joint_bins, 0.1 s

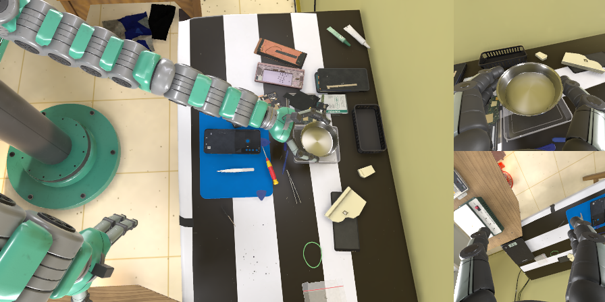R joints 21 14 -2 12 3 31 -96, 669 -410 1028, 0 0 -100, 21 98 0, 126, tips 0 -75 146, 12 74 147, -12 74 147. L joints -34 36 12 -2 -14 4 107, 1069 -20 764, 93 -8 -36, -12 -99 -10, 93, tips 0 58 145, 12 -49 147, -12 -56 147. Camera 874 -383 1651, -5 31 -95, 99 16 0

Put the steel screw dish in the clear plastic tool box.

128 128 128 128 128 128 128 255 128 128 128 128 128 128 128 128 128 130 129 126 128 121 128 135 158 128 128 128 128 128 128 128 128 128
